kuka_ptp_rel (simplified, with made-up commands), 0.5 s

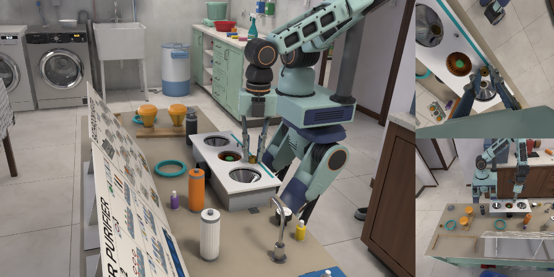R joints -97 53 -73 112 58 64 111, 347 318 918, 0 0 -100, -93 37 0, 22. Torso joints 353. Base. Camera 753 1117 1361, -29 -86 -41, -95 31 2

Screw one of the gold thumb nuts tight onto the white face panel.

PTP_REL {A1 0.07, A2 -0.04, A3 -0.03, A4 -0.18, A5 -0.19, A6 0.19, A7 0.48}
GRIP(37.2)
